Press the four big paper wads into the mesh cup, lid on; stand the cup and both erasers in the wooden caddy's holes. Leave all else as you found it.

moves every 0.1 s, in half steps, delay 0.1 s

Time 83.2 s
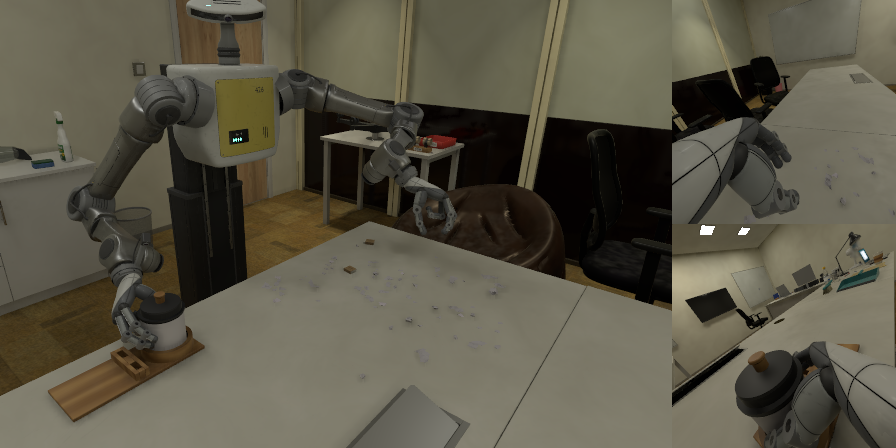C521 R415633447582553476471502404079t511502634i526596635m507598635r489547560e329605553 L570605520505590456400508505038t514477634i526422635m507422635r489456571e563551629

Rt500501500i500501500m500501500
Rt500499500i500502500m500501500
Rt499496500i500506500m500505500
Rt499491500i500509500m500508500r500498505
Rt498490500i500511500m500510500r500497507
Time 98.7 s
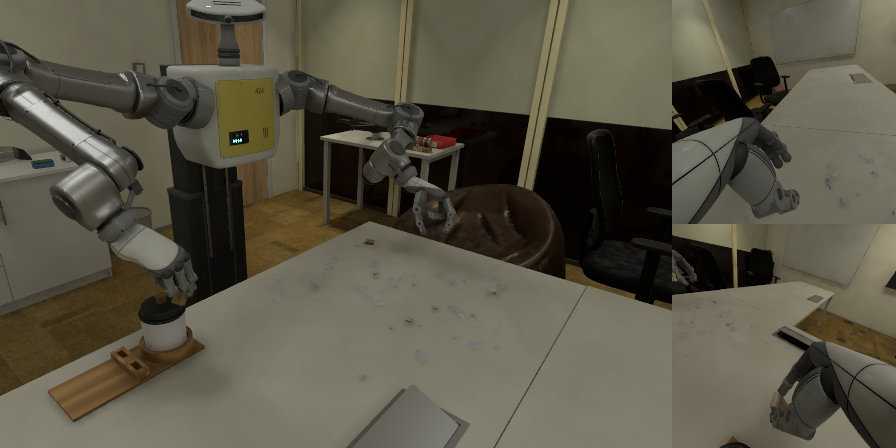C521 R427600431512593534588506454012t515529634i518564636m507549568r489546561e340503471 L570605520505590456400508505038t514477634i526422635m507422635r489456571e563552630

R391504514513514505500
R395514515516516503500
R412542512518518504500
R435572507517518506500
R465594503515516505500t501509498i501491497
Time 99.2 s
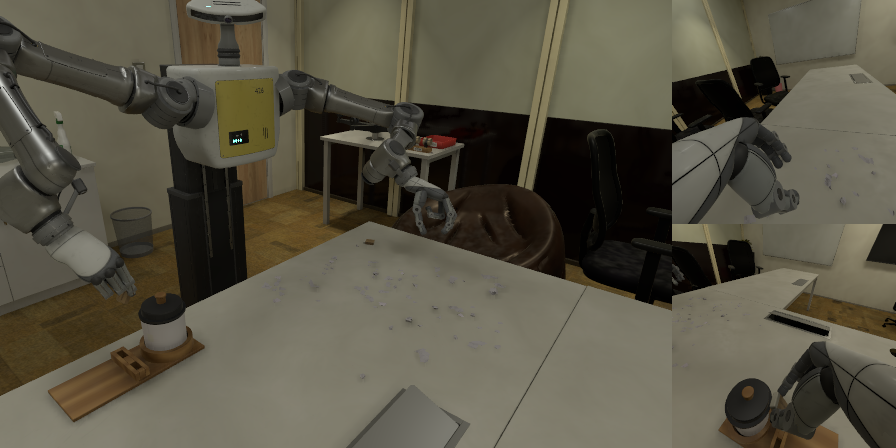C521 R401606434516588544580515442011t515529634i518564636m507549568r489546561e337499475 L570605520505590456400508505038t514477634i526422635m507422635r489456571e563552629

R485600501513514505500t501508498i500492497
R497586504507510504500t501509498i500491497
R499566504504506503500t501511498i501490497
R499544504t502512497i502489497e517534479
R499530504t501510498i501491497
